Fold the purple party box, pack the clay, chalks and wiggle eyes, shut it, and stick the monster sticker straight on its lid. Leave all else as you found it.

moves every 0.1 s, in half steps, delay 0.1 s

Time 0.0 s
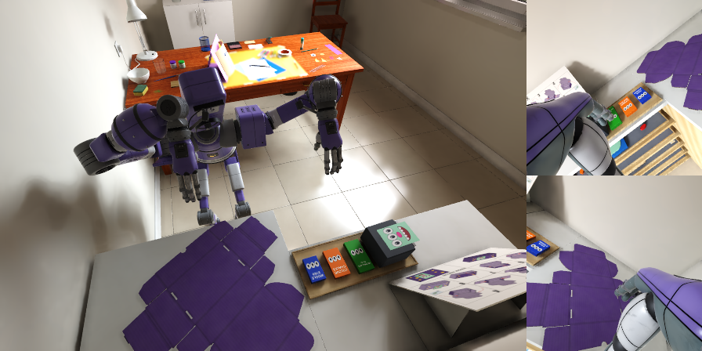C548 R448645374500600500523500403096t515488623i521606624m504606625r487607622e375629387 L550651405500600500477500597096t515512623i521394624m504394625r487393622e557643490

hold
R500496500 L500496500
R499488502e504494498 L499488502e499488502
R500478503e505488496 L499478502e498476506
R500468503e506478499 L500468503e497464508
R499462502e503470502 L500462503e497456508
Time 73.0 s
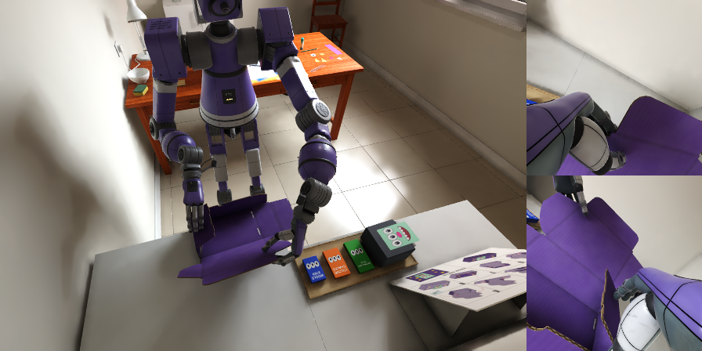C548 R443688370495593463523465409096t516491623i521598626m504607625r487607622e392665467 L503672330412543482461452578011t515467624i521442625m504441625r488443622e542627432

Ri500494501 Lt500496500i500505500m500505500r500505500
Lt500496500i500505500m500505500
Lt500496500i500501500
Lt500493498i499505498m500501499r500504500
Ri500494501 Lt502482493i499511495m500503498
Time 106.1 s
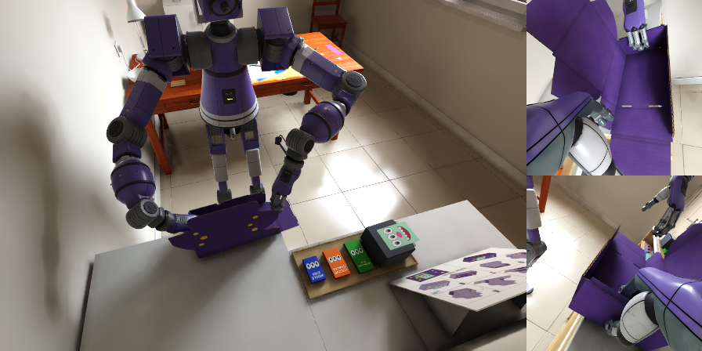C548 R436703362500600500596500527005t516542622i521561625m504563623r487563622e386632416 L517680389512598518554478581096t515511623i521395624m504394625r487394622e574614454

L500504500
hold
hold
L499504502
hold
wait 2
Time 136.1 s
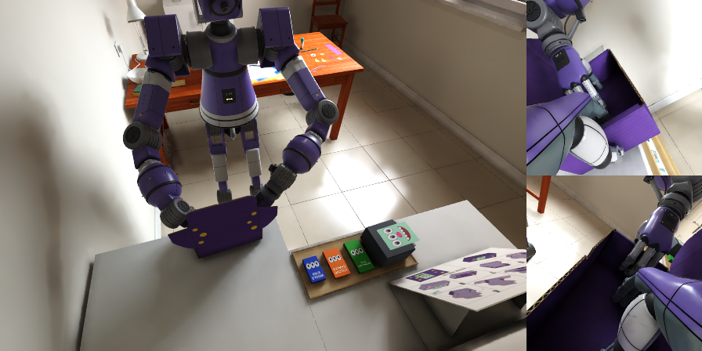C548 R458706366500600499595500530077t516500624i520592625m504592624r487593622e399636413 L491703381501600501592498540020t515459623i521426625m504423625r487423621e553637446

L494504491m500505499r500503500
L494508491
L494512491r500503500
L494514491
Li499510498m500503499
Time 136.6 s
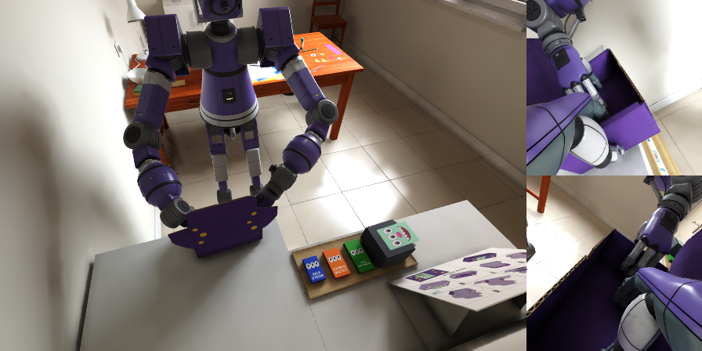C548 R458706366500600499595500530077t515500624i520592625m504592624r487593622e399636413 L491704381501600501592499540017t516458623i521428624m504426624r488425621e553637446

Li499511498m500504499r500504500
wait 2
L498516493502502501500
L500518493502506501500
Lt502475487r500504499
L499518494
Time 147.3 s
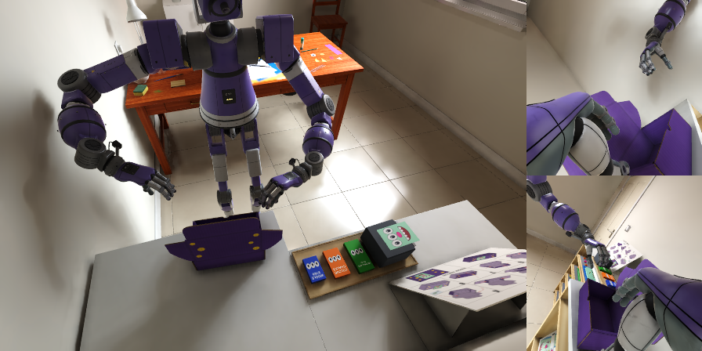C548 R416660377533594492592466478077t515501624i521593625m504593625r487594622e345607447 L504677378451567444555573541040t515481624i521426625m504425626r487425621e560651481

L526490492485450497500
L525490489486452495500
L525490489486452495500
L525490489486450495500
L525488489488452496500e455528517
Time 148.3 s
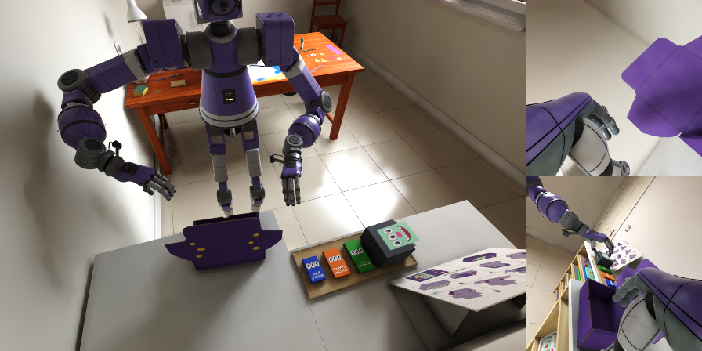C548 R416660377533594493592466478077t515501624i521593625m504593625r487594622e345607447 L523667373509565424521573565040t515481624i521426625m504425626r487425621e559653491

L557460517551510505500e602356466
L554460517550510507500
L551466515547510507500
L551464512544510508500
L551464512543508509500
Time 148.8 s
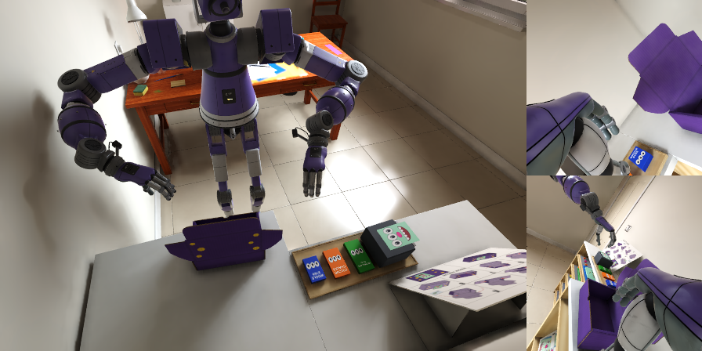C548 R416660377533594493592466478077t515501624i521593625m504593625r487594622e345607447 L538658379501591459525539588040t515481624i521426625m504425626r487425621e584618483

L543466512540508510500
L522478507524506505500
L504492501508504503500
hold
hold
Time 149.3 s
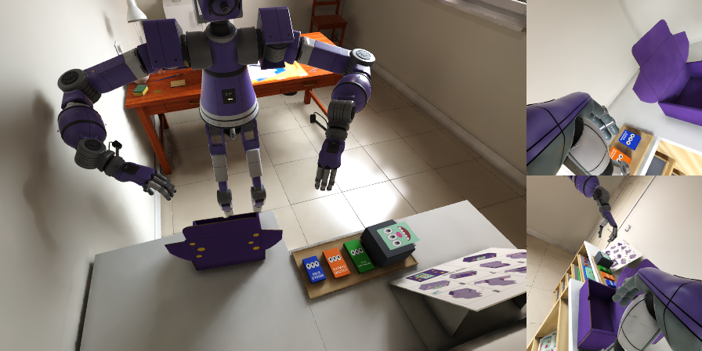C548 R416660377533594493592466478077t515501624i521593625m504593625r487594622e345607447 L545652382494598481529520594040t515481624i521426625m504425626r487425621e587606481

B501501499
B506505493
B514513482
B522520471
B529526463
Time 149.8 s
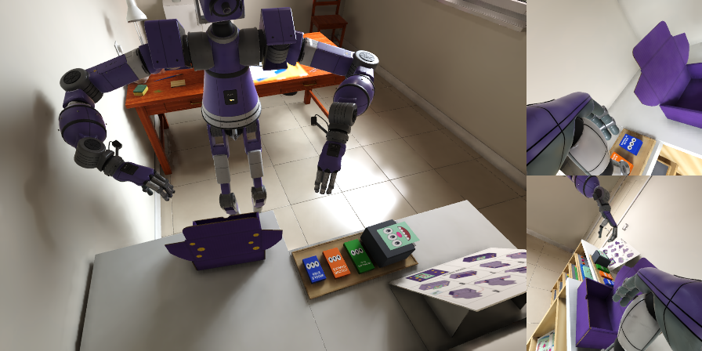C548 R415660376533594491591466475077t515501624i521593625m504593625r487594622e347607448 L545652376494598481532520592040t515481624i521426625m504425626r487425621e589606476

B531528460
B531527461
B526523467
B519517475
B510509486
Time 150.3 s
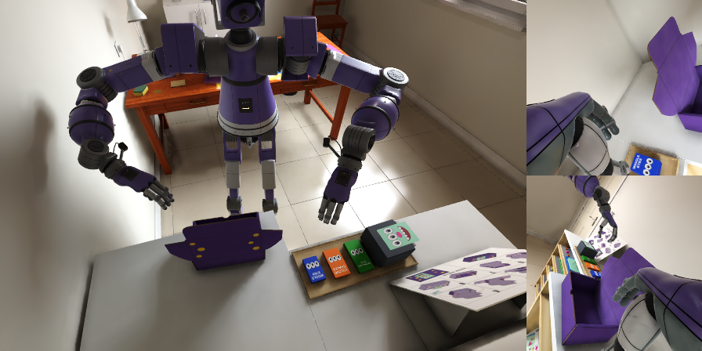C548 R417660370531594487587466463077t515501624i521593625m504593625r487594622e359607451 L545653353491598482544520588040t515481624i521426625m504425626r487425621e602606444

hold
hold
hold
hold
hold
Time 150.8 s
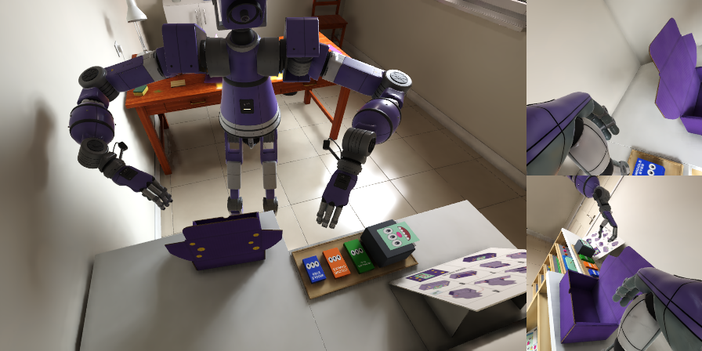C548 R416660370531594486586466461077t515501624i521593625m504593625r487594622e360607451 L544652349491598482546520587040t515481624i521426625m504425626r487425621e604606439

hold
hold
R499502502 L499502502
R500516500503500500500e500518500 L500516500e498520499
R502534501e500540500 L500536500503500500500e500546497
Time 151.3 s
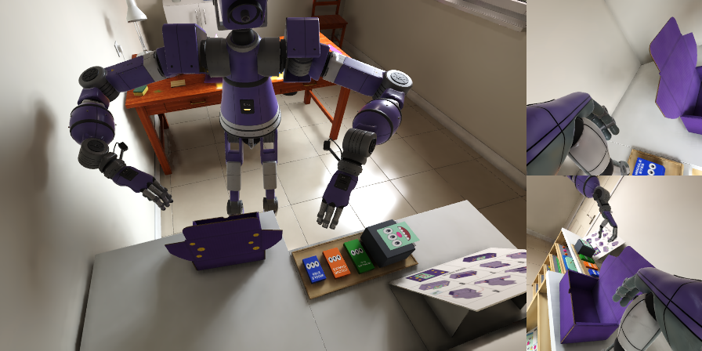C548 R416660370531594486586466461077t515501624i521593625m504593625r487594622e360607451 L544653349491598482546520587040t515481624i521426625m504425626r487425621e604606439

R500550503503500500500e500554500 L499552502e501562496
R500552500e499560502 L499552502502500501500e501564498
R500546500e499554502 L500546500500500500500e503558500
R500538500e499546502 L501538498e504552498
R500532497e499544502 L501530498e503546500
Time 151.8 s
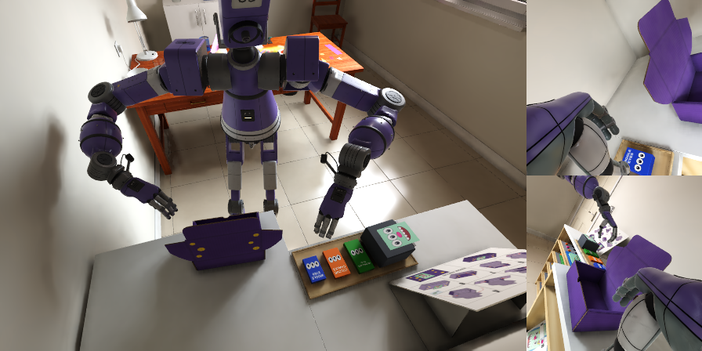C548 R416674370531594488586467461077t515501624i521593625m504593625r487594622e361621451 L544667350491598484546518587040t515481624i521426625m504425626r487425621e604622438

R501532498e500546503 L500530500e503544500
R500528500497500500500e501552506 L500528500497500500500e503542500
R500530500e504568508 L500530500e503548500
R501522498e510576507 L498520499e501550498
R501504498498500499500e512564507 L500502497497500500500e498532499
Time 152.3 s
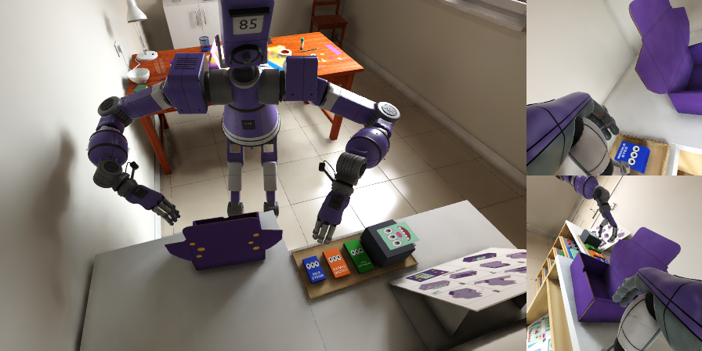C548 R416682370531594487586467461077t515501624i521593625m504593625r487594622e361636453 L544675349491598483546519587040t515481624i521426625m504425626r487425621e605634438

Re511538505
hold
hold
hold
hold
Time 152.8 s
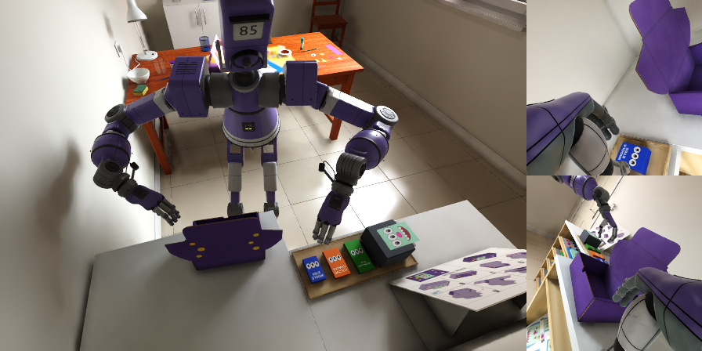C548 R417682370531594486586466461077t515501624i521593625m504593625r487594622e363645454 L544675349491598482546520586040t515481624i521426625m504425626r487425621e605638438

Lt500505501i500492500m500498500
Lt499522500i500475497m499484499r500491501
Lt500541493i500457489m499465494r500478499
Lt499545485i500458485m500457488r500459491
Lt501532485m500464486r501459487
Lt498518487i500484490r501471488
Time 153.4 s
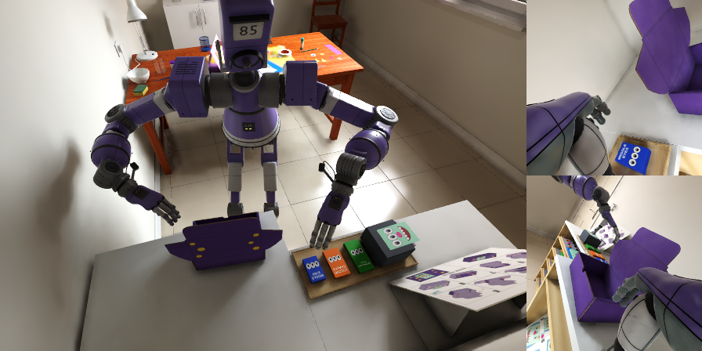C548 R417682370531594486586466461077t515501624i521593625m504593625r487594622e363645454 L544675349491598482546520586096t514525617i521381614m504387618r487394618e605638438

Lt501507494m500488493
Lt501504496i500496497m500494496r500492494
L506502499501498498500t501498502i500502502m500502502r500502502
L536504492508480499500t500490507i500508507m500510508r500505504
L573508482514458498500t500488509i500512509m500512509r500510508
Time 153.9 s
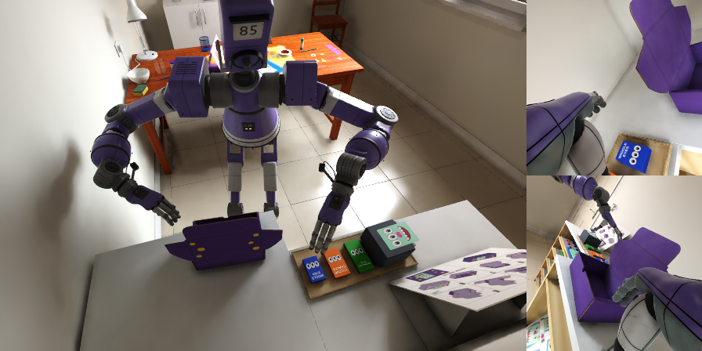C548 R417682370531594486586466461077t515501624i521593625m504593625r487594622e363644454 L545675349492598483544519588096t515535609i521372608m504372611r488373608e605638438

L594510477517448497500t500493506i500501501m500500499r500503503
L593512479517446497500t500494504i500503501m500500499r500503502
L588516478515446496500t500504497i500503502m500502502r500502502
L584524480515446496500t500502498i500504503m500503503
L565544489511448498500t500501499i500502502m500504503
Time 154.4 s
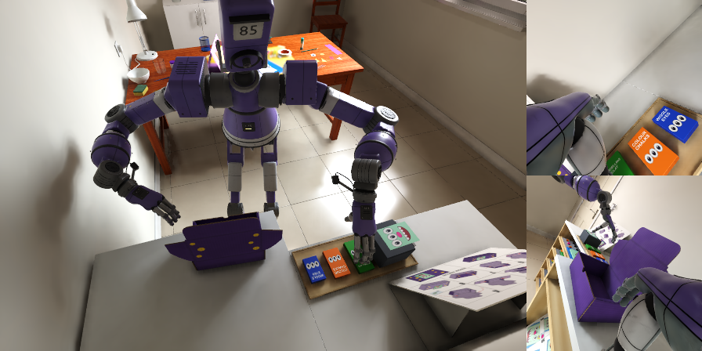C548 R417682370531594486586466461077t515501624i521593625m504593625r487594622e363645454 L570679343499600496497504600096t515526615i521381615m504380616r488381614e605638437

L546562494507452498500i500502502
L526548499502470497500t500497502
R498500499 L507520500t500494502i500503501m500503501
Lt500500501i500501501m500500501
R500500500 L497500500500500500500t500497501i500502501m500501500
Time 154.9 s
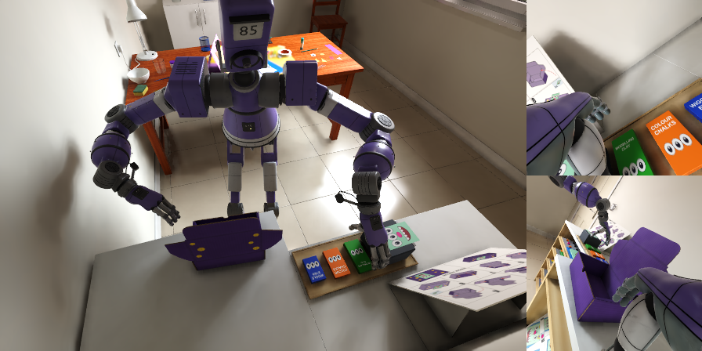C548 R416682369531594486586466461077t515501624i521593625m504593625r487594622e363645454 L579689343500600500469500595096t515522617i521384617m504384618r488382615e602643435

L499502502t500502499i500499500m500499500
L502522501500502500500t500501500
L503544502500504500500
L502550504500504500500t500501500
L504546505500504500500
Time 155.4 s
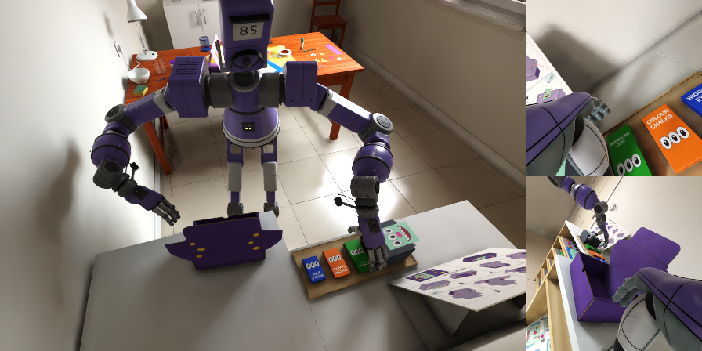C548 R416682369531594486586466461077t515501624i521593625m504593625r487594622e363645454 L579695343500600500471500596096t515523617i521383617m504383619r488382615e602645436

L503540502
L502534501
L500530500
L497528500
L499518502
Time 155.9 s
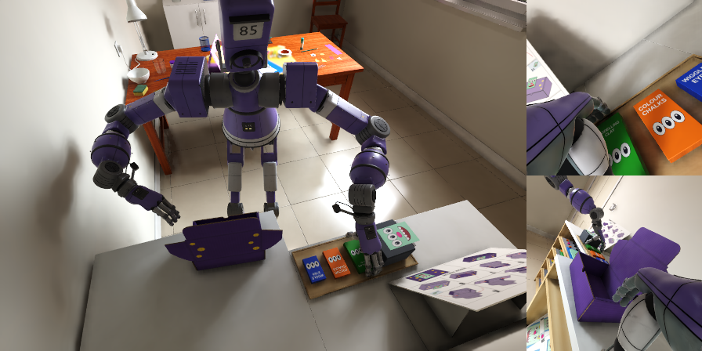C548 R416682369531594486586466461077t515501624i521593625m504593625r487594622e363645454 L579705343500600500472500596096t515523617i521383617m504383619r488382615e601648437

L502506501
hold
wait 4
L500496503
hold
hold
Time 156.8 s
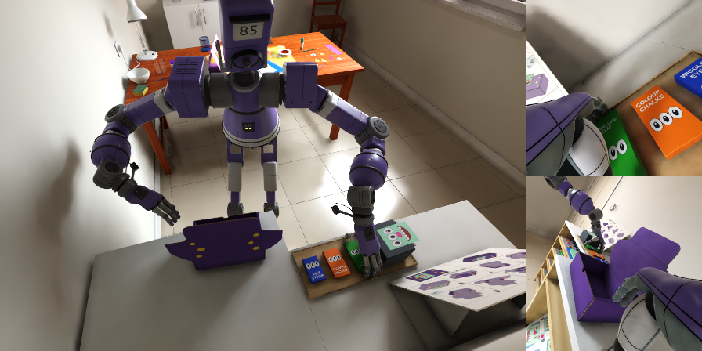C548 R416682369531594486586466461077t515501624i521593625m504593625r487594622e363645454 L579706344500600500472500596096t515523617i521383617m504383619r488382615e600649437

Lr500503501
Lt500493504i500506504m500506504r500508505
Lt500488507i500511507m500512507r500513506
Li500512507m500512506r500513505
Lt500491504i500501500m500512503r500511502
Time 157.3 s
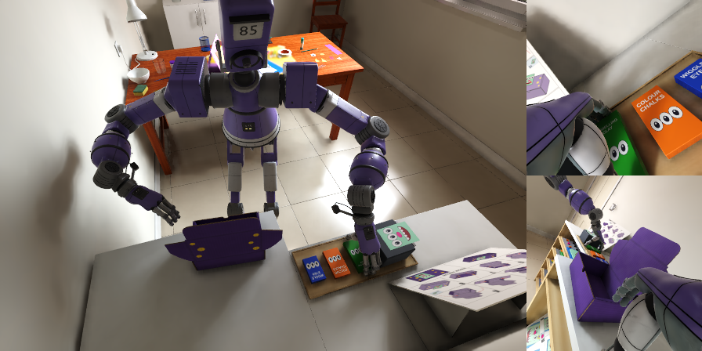C548 R416682369531594486586466461077t515501624i521593625m504593625r487594622e363645454 L580706344500600500472500596096t515516621i521389622m504390624r488391620e601649437

Lt500491503i500506502m500500499r500502501
Lt500477505i500511503m500502499r500502501
Lt500464505i499518505m500505500r500505501
Lt500463505i499520505m500508501r500506502
L500480497m501509501
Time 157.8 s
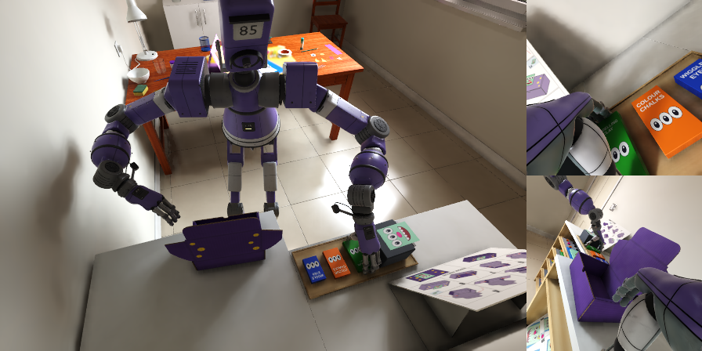C548 R416682370531594486586466461077t515501624i521593625m504593625r487594622e363645454 L579706344500600500472500596096t516513622i521391623m504392624r487393621e601649437

L500448497t499466504i500521505m501509502r501507502
L497422498500504500500r501505501
L491410498500508500500e515460496
L476422502500520500500
L455450511500536500500
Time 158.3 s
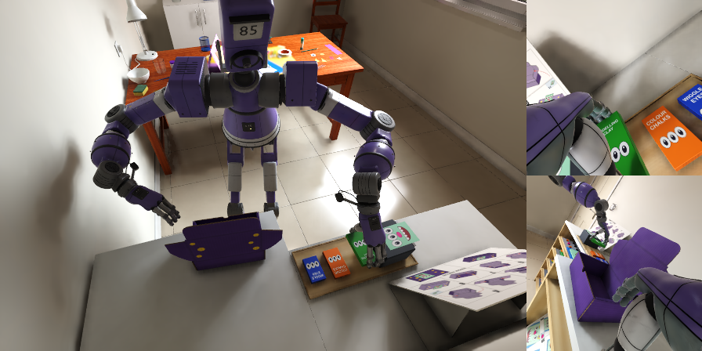C548 R416682369531594486586466461077t515501624i521593625m504593625r487594622e363645454 L578689344500600500476500597096t515513623i521391623m504392624r488392621e603642437

L434470519500550500500
L426484523500556500500
L422490522502560501500
L422492522502560501500
L418494527499564502500
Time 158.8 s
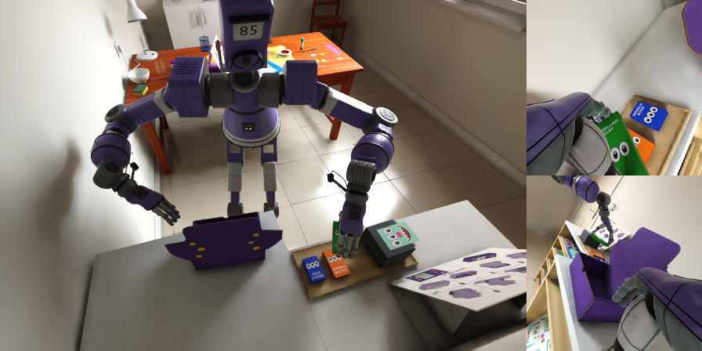C548 R416682369531594486586466461077t515501624i521593625m504593625r487594622e363645454 L561683348501600500520500598096t515513623i521391623m504392624r488392621e604639437

L420496528499562502500
L421498529502560501500
L423498530502560501500
L421500534502562501500
L422500535500562500500
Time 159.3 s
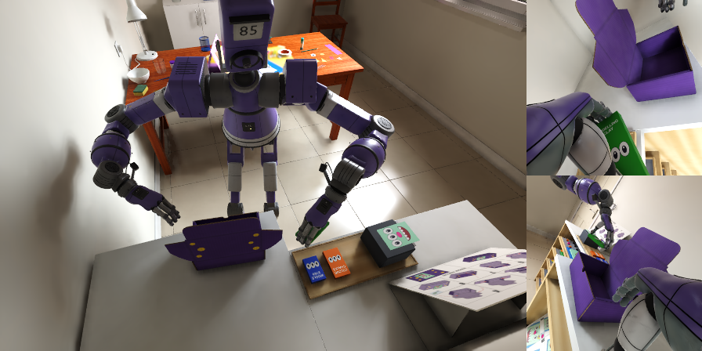C548 R416682369531594486586466461077t515501624i521593625m504593625r487594622e363645454 L537681357500600500576500565096t515513623i521391623m504392624r488392621e601643431

L423500530500558500500
L417500528502556501500
L413502518502544501500
L399502505500528500500
L389502493500514500500e430524434
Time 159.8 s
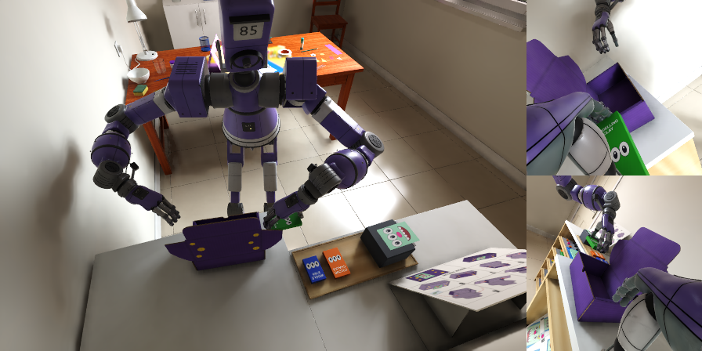C548 R416682369531594486586466461077t515501624i521593625m504593625r487594622e363644454 L514682364500600500598500522096t515513623i521391623m504392624r488392621e590651418

L382502485e421520432
L383502481
L384504479
L387506479
L391512477t499467504i499521505m500509501r501505501
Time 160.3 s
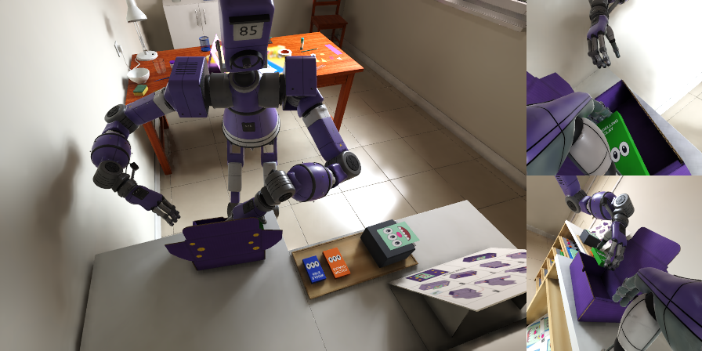C548 R416682369531594486586466461077t515501624i521593625m504593625r487594622e363644454 L482683360501600501598499517096t515513623i521391623m504392624r488392621e567657400

L424510482
L466504492
L497500498
hold
hold
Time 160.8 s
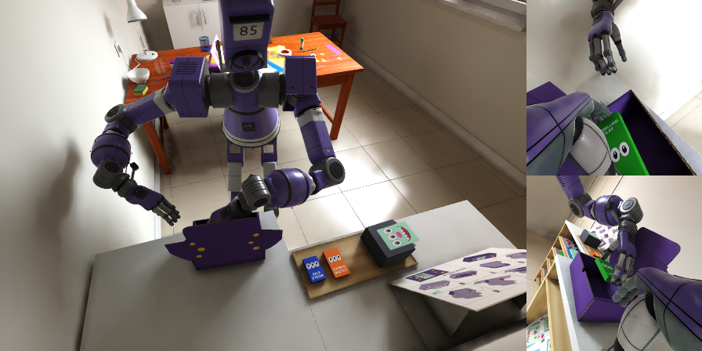C548 R416682369531594486586466461077t515501624i521593625m504593625r487594622e363645454 L469685357501600500598499518096t515513622i521391623m504392624r488392621e553658394

L500500500499500502500
L500508500
L498542499500498500500
L498572499
L498578499
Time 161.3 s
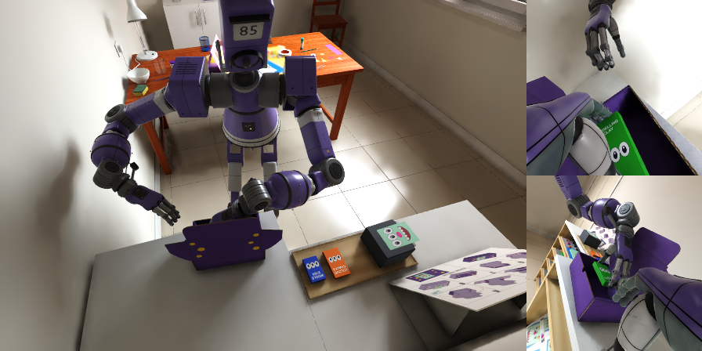C548 R416682369531594486586466461077t515501624i521593625m504593625r487594622e363645454 L468691357500600500598500518096t515513622i521391623m504392624r488392621e553660395

L498564499
L500550500
L502538501
L502520501
hold
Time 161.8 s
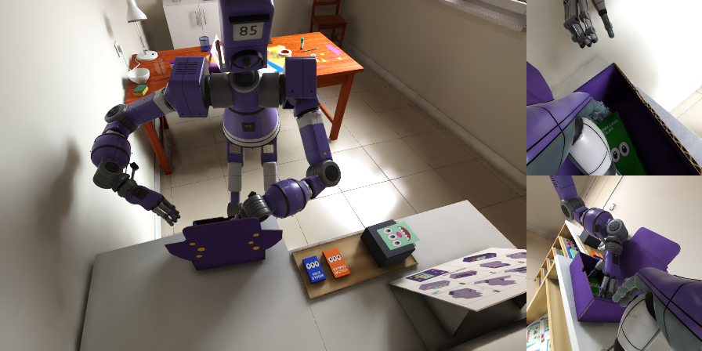C548 R416682369531594486586466461077t515501624i521593625m504593625r487594622e363645454 L468706357500600500598500518096t515513622i521391623m504392624r488392621e552666400

hold
Lt500470504r500504501
L500500500t500486503i499510503m500504500r500502501
Lt499500500i500499500m500499500r500499500
Lt500501500i500499499m500499499r500499499
Lt500501500i500499499m500498499r500498499
